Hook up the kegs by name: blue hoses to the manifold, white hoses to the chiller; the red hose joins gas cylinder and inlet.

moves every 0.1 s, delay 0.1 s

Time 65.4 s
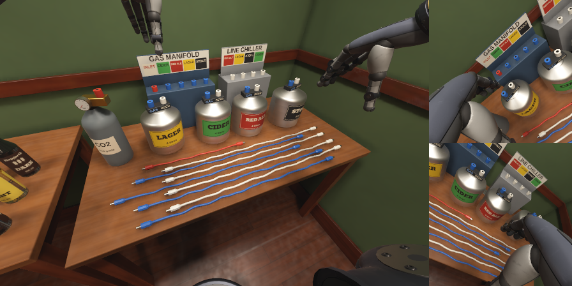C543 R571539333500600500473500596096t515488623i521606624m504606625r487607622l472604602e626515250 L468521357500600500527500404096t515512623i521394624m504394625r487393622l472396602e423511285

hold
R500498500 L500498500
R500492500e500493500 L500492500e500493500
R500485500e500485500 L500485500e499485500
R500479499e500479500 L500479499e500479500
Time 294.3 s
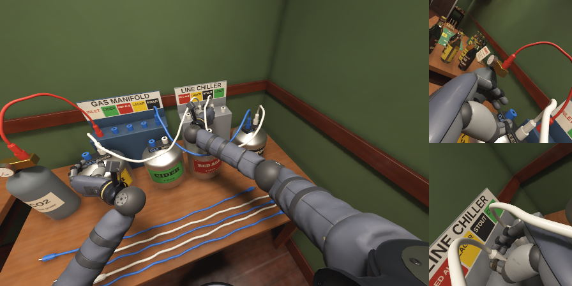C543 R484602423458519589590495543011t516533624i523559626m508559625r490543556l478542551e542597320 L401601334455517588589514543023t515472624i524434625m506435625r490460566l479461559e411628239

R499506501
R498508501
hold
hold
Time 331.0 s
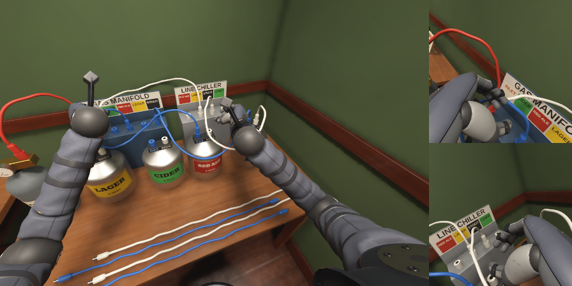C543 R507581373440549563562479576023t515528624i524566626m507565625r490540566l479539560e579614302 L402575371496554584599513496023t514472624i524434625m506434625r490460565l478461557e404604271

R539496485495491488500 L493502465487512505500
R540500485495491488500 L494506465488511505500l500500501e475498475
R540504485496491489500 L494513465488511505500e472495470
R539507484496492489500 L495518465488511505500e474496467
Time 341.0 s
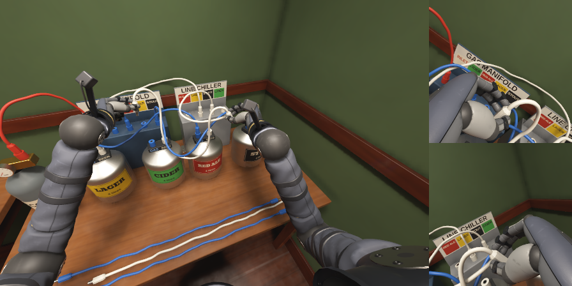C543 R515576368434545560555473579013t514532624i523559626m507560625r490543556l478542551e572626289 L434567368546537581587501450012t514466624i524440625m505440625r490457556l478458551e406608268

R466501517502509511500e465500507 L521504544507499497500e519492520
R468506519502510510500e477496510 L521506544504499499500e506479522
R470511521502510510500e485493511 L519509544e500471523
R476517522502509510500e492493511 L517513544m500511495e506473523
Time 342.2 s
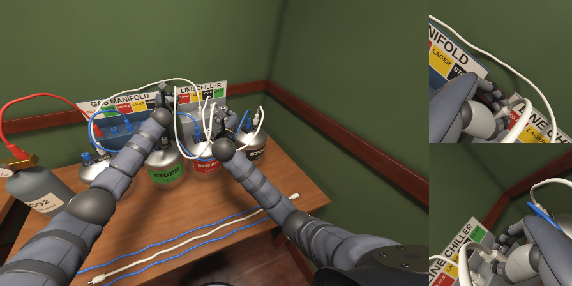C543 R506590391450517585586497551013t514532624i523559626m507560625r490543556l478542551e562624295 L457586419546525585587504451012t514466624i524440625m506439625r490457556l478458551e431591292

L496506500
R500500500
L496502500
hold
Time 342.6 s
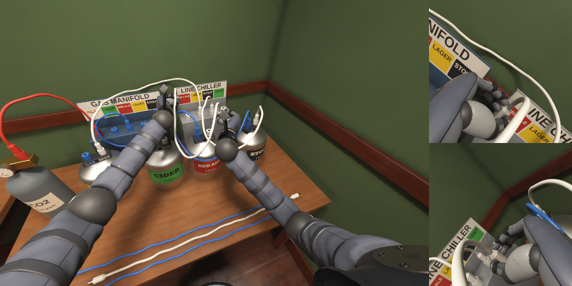C543 R508591391450517585586497552013t514532624i523559626m507560625r490543556l478542551e564624294 L457588420546525585587504451011t514466624i524440625m507439626r490457556l478458551e432591292

hold
hold
L496501499
R498499500
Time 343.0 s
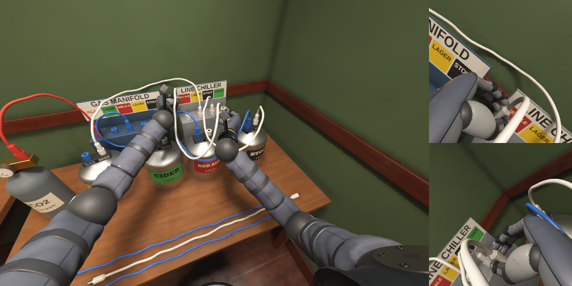C543 R508591391450517585586497552013t514532624i523559626m507560625r490543556l478542551e564624294 L457589420546525585587503451011t514466624i524440625m507439626r490457556l478458551e432591292

hold
hold
hold
hold
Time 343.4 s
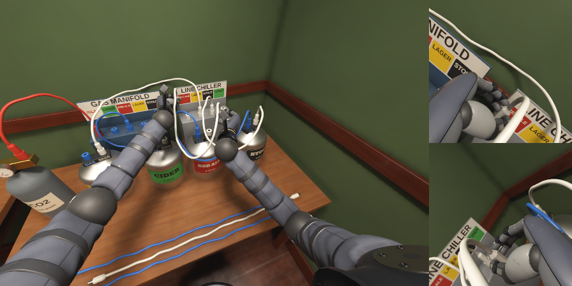C543 R507591391450517585586497552013t514532624i523559626m507560625r490543556l478542551e563624294 L457588420546525585587503451011t514466624i524440625m507439626r490457556l478458551e432591292

hold
R494502499
R488504498 L497502499
R481507497 L504504499e499499500
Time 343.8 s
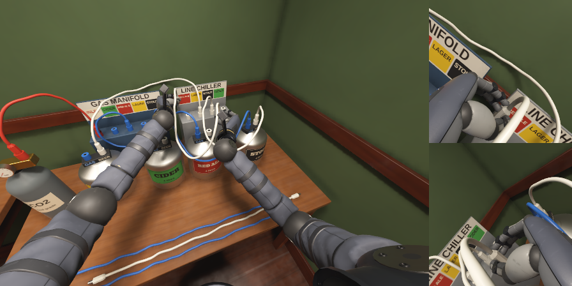C543 R506592391450517585586497552013t514532624i523559626m507560625r490543556l478542551e563624294 L457588420546525585587504451011t514466624i524440625m507439626r490457556l478458551e431591292

R478511496 L513507498500500501500e501497502
R480515497 L522514497501500502500e505498502
R485517498500500501500 L526519496501500502500e508499502
R492515498 L519519497e507500501
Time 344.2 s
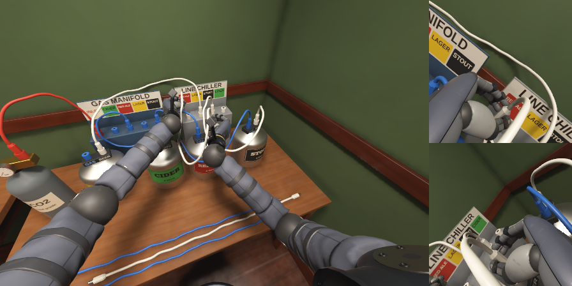C543 R498596390450517585586497552013t514532624i523559626m507560625r490543556l478542551e557626293 L463592419546526585587505452011t514466624i524440625m507439626r490457556l478458551e433590293

R497511499t503517495i499492497m499493498 L508515499e504500501
R499507500 L502510500500501500500e500499500
R499505500t502517495i499491497m499492497 L500506500e499498501
R500505499 L500505499e498498501
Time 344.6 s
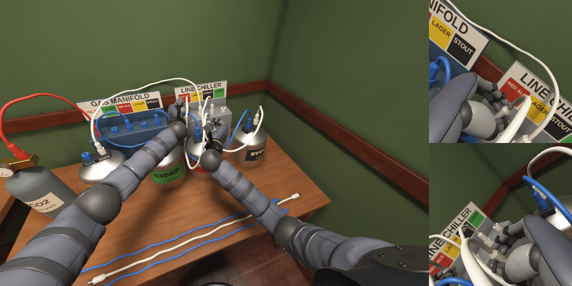C543 R496601389450517585586497552013t515532624i524559625m506560626r490543556l478542551e556627291 L468599418546526585587506451011t514466624i524440625m507439626r490457556l478458551e435590293

R501505499 L501505499e499498502
Rt502518494i498490497m499491496 L500505500
R500504501t502520493i497488496m499490495
Rt502522492i497487496m499489495
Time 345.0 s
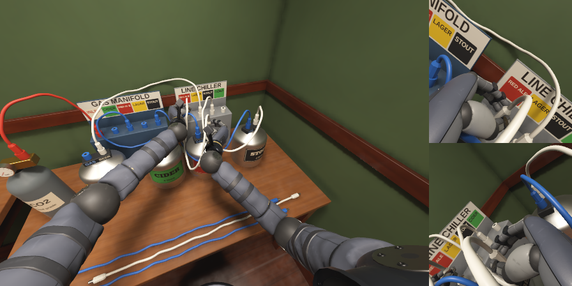C543 R496602389450516585586497552012t515532624i525560626m506560626r490543556l478542551e556627291 L468599419546525585587507451012t515465624i524439625m507439626r490457556l478458551e434589294

Rt502524491i497487495m500488494 L500504501
R499503501m500489495 L500503501i498511496
R499499501 L500499501
R500495502 L500495501e497495502
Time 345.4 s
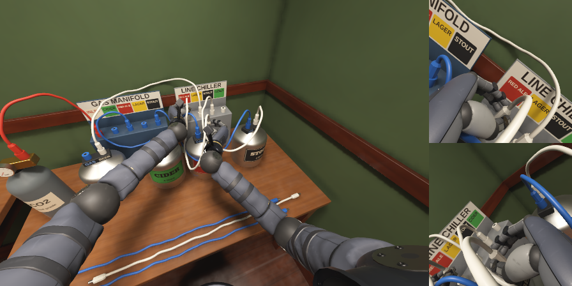C543 R496602389450516585586497552012t515533624i524559626m507559625r490543556l478542551e556627291 L468599419546526585587507451011t515465624i524440625m507439626r490457556l478458551e434589294

R501495502 L500495500e495493502
L499497498e495495501
R501500499 L499500498e498499500
R500503500 L500502499
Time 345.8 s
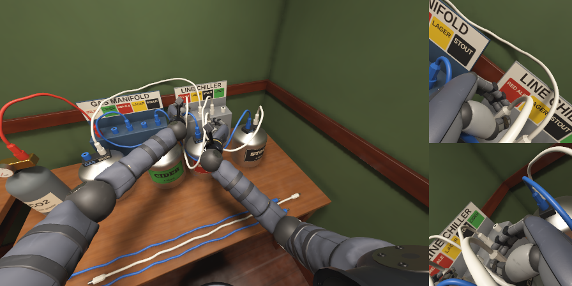C543 R496601389450517585586497552012t515532624i524559626m506559625r490543556l478542551e556627291 L467598418546526585587506451011t515466624i525440625m507439626r490457556l478458551e432587294

R500505500 L501505500
R500505500 L500506500e499498501
hold
R500503500 L500503500
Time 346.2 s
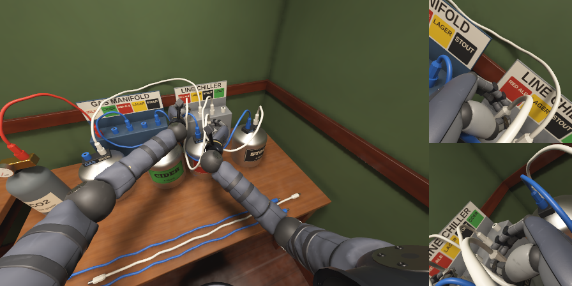C543 R496602389449517585586497552012t515532624i524559626m506559625r490543556l478542551e556627290 L468599418546526585587506451011t515466624i525440625m507439626r490457556l478458551e432586294

hold
hold
R500499501 L500499500
R500495501 L500495500
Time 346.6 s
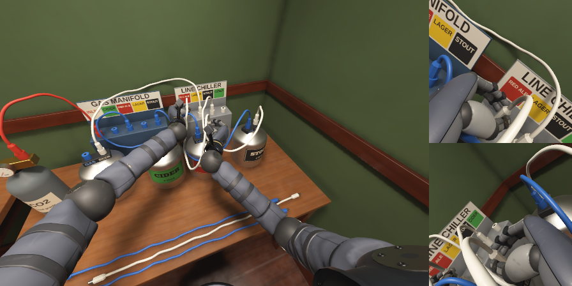C543 R496602389449517585586497552012t515532624i524559626m506559625r490543556l478542551e556627291 L467599418546526585587506451011t515466624i525440625m507439626r490457556l478458551e432586294

R501495501 L500495499
R501498500 L500498498500499500500
R501501499 L500501498
R501503500 L501503499
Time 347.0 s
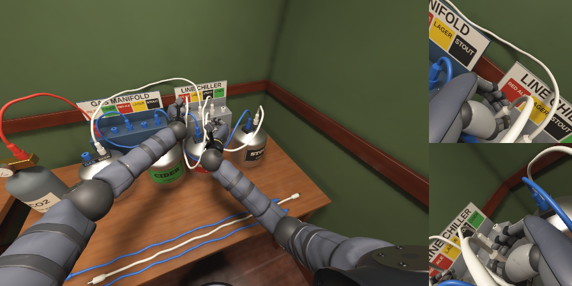C543 R497601389450517585586497552012t515532624i524559626m506559625r490543556l478542551e556627291 L467598417545526585587506452011t515466624i525440625m507439626r490457556l478458551e431586294

R500505500 L500505500
R500505500 L500505500
hold
L500503500
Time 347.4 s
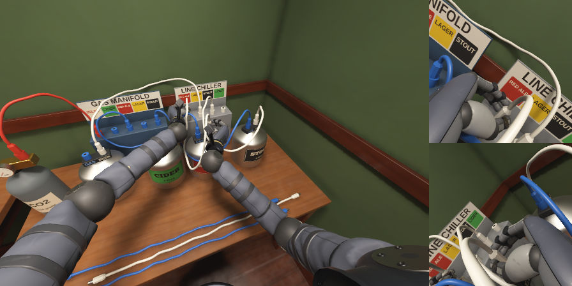C543 R497602390450517585586497552012t515532624i524559626m506559625r490543556l478542551e556627290 L467599417545526585587506452011t515466624i525440625m507439626r490457556l478458551e432587294

hold
hold
R500499501 L500499500
R500495500 L500495500
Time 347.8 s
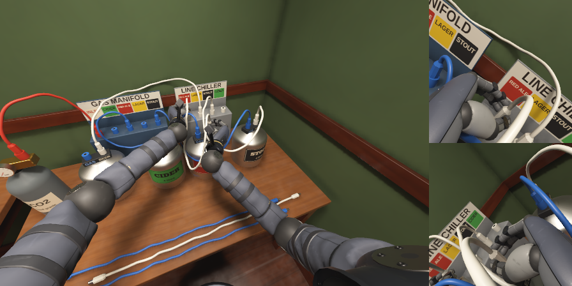C543 R497602390450516585586497552012t515532624i524559626m506559625r490543556l478542551e556627290 L468599418545526585587507452011t515466624i525440625m507439626r490457556l478458551e432587294

R499495499500500500500 L499495502
R499498497 L498498502
R500501497 L499501501
R500503499 L500502500
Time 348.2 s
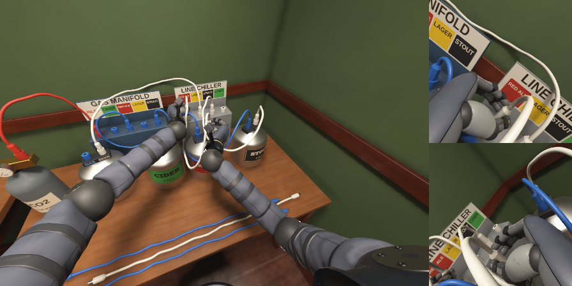C543 R497601389450517585586497552012t515532624i524559626m506559625r490543556l478542551e556627290 L467598418545526585587506452011t515466624i525440625m507439626r490457556l478458551e431586294

R500505500 L500505500
R500506500 L500506500
hold
hold
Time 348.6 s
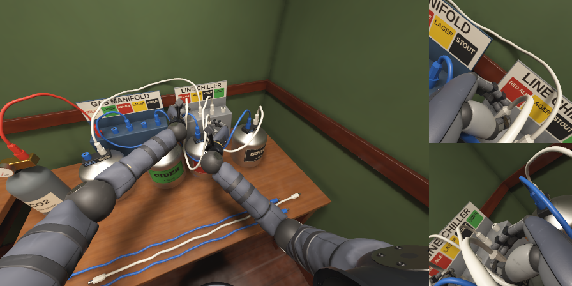C543 R497602389450516585586497552012t515532624i524559626m506559625r490543556l478542551e556628290 L467599418545526585587507452011t515466624i525440625m507439626r490457556l478458551e432587294

hold
hold
L500499500
L500495500
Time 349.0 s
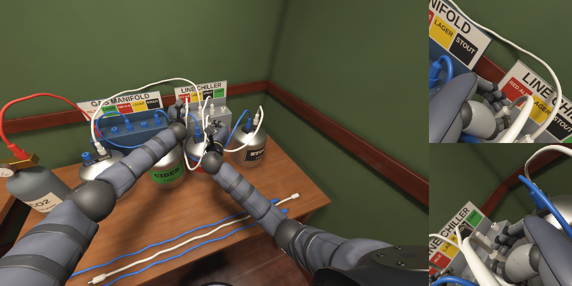C543 R497603389450517585586497552012t515532624i524559626m506559625r490543556l478542551e556628289 L467599418545526585587507452011t515466624i525440625m507439626r490457556l478458551e432587294

L501495500t502481493i497509497m499511495
L502498499
L502502498
L502503499t502484495i499508497m499509496
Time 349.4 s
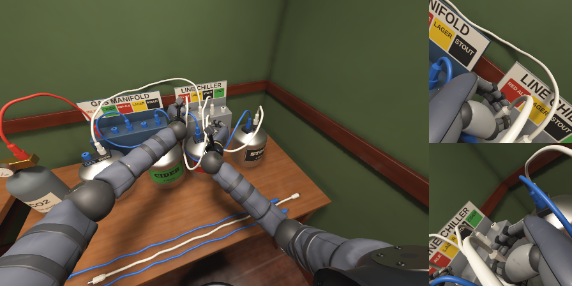C543 R497603389450517585586497552012t515532624i524559626m506559625r490543556l478542551e556628289 L468598418545526585587506452012t515466624i523439625m506439626r490457556l478458551e432586294

L501505500
L501505500
hold
L500501500
